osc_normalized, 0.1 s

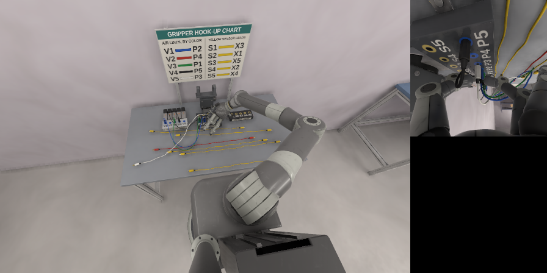R 657 22 922, 16 67 -73, -96 27 4, 20, tips 0 -23 157, 30 124 157, 0 21 160, -30 123 159. Base. Camera 7 146 1763, 51 -8 -86, -15 -99 0

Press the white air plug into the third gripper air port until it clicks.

[0.000, 0.000, 0.000, 0.000, 0.000, 0.000, 0.85, 0.000, 0.000, 0.000, 0.000, 0.000, 0.000, 0.000, -0.007, -0.003, 0.000, 0.000, 0.000, 0.000, 0.000, 0.000]
